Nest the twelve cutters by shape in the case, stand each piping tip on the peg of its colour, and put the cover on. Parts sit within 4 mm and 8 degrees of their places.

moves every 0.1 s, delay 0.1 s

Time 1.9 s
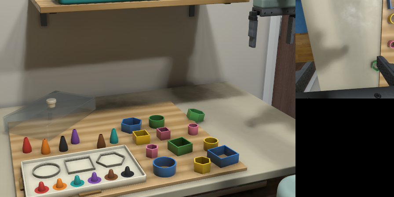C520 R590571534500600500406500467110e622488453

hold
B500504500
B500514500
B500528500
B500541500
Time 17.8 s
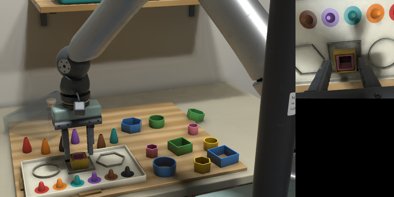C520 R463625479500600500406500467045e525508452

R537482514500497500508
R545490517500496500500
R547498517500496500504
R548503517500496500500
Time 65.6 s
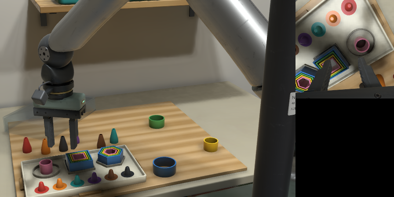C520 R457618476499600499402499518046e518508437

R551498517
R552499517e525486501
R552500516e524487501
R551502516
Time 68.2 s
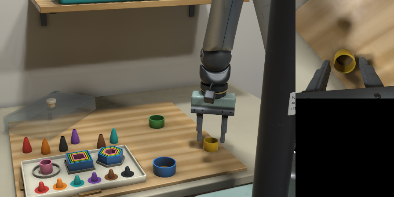C520 R547630504500600500402500519050e553496456

R500505500
hold
hold
R500500500500500500484
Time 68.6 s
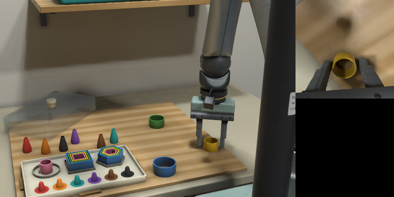C520 R547633504500600500402500519050e552497458

hold
hold
hold
R500499500
R498493499
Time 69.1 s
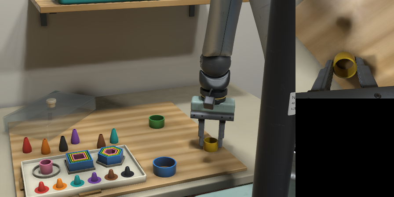C520 R547633504500600500402500519039e553497458

R493488497
R481486494
R469487491
R461489488
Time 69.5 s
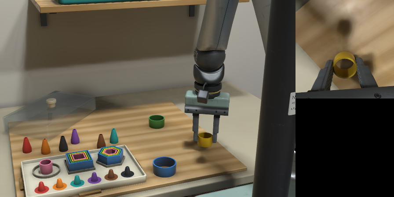C520 R541628502500600500402500519039e553495453

R456491486
R454492486
R453492486
R453494485
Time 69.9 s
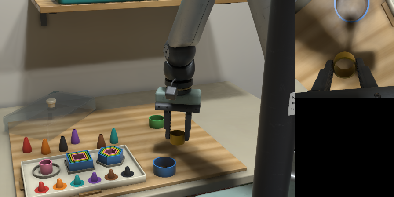C520 R521624497500600500402500519039e548494447

R453495485
R453495485e481506490
R453495485e480507490
R453496485
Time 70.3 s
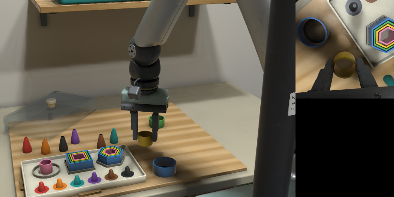C520 R500621490500600500402500519039e540496442

R454497486
R453497486
R453498485
R453499485
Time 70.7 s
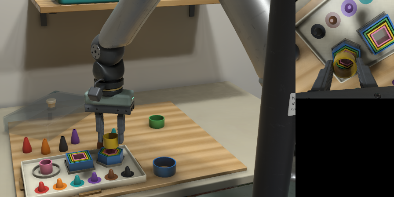C520 R479620483500600500402500519039e531500439

R453499486
R453500486
R454501485
R459503486
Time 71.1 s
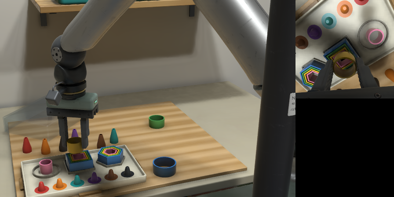C520 R458620477500600500402500519039e520506437

R466504489
R475504493
R484504496
R492502498
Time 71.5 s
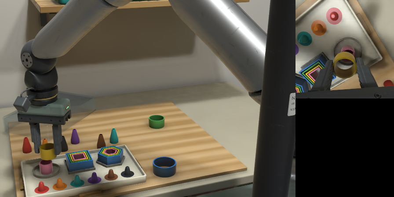C520 R445621473500600500402500519039e512513435

R498501499
hold
hold
R500508500
R501516500
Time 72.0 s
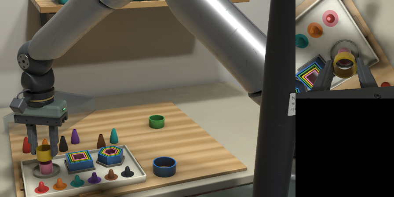C520 R443622472500600500402500519039e510514435

R500519500
R500517500
R500513500
R501506500499500500510
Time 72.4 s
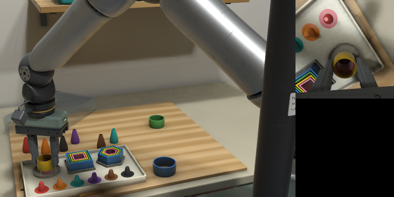C520 R443629472500600500402500519039e508517436

R501502500499500500507
hold
hold
hold
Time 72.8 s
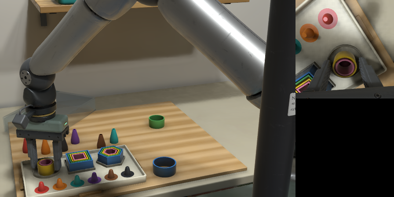C520 R444631472500600499402500519049e507518437

R500497500
R500492500
R501482501
R504476504501500500504
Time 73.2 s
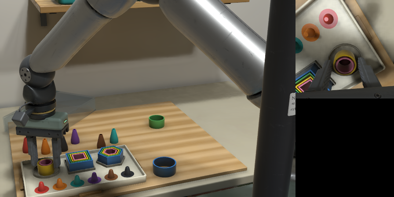C520 R444629472500600499402500519046e508517437

R515478516502498500500
R527486528502497500507
R533492535503496500500e515488508
R534495536503496499505
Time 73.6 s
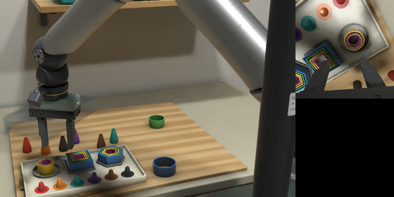C520 R452620481499600502401499516054e514511438

R533497535503496499500
R534499537503497499500
R534500536503497499500
R534501536503496500500
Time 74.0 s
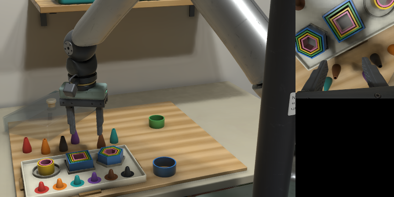C520 R467619497500600507401500510059e520508443

R534501536503496500500
R533501535503496500500
R533502535503496499500
R534503536504497499500
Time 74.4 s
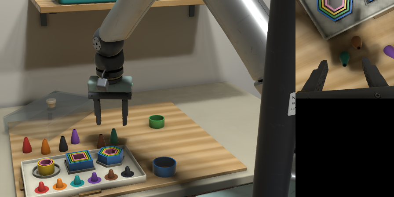C520 R482620513500599511400499503059e526506450

R534504536504497500500
R533504536503496500500
R533505536503496500500
R532506534503496500500
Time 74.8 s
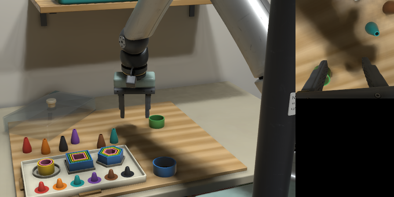C520 R498622529499599516400500498059e531506457

R529506531503497500500
R524506526503498500500
R517506518502498500500
R511505512
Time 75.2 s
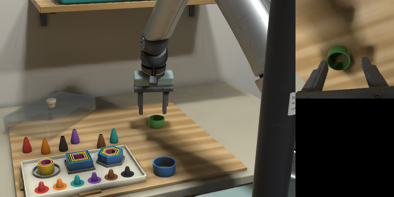C520 R510624542498598520400500493059e536508466

R506503506
hold
hold
R500506500
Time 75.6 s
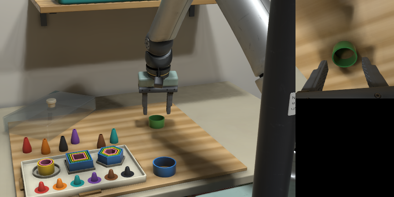C520 R512625544498598520400500493059e537509468

R500513500
R500515500
R500513500
R500509500
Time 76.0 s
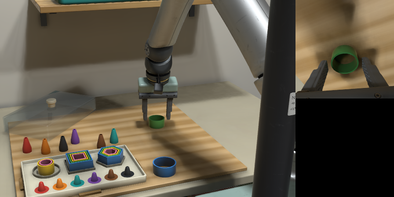C520 R512631544498598520400500493059e536510470

R500506500
hold
hold
R500500500500500500484
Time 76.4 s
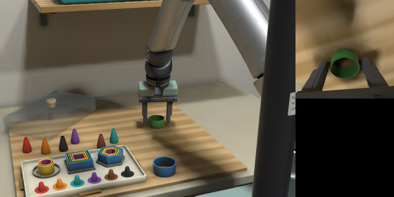C520 R512633544498598520400500493059e535512471

hold
hold
hold
R499499500
R498492499
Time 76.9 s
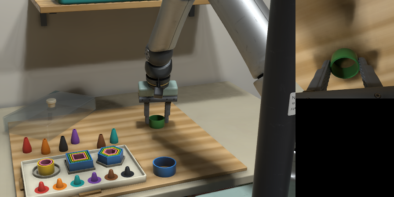C520 R512633544498598520400500493048e535512471

R496485495
R489482487
R479481478
R472482471
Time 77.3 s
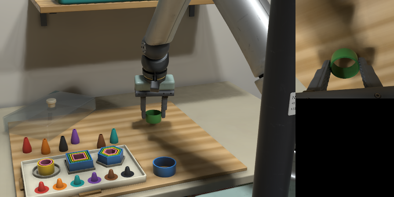C520 R508626540498598521400500493048e535509467

R468484466
R466487464
R465490464
R465492464
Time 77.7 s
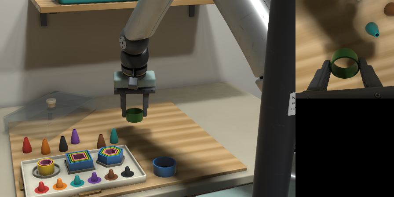C520 R493620525498598521400500493048e532504455

R466493463
R465493463
R465495463
R464497463
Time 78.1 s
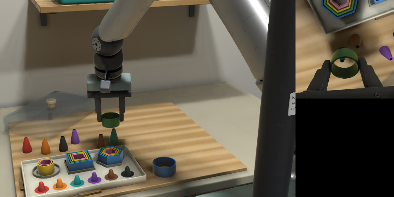C520 R478616508498598521400500493048e528503445

R464498463e486504478
R465499463
R465501463
R465503463
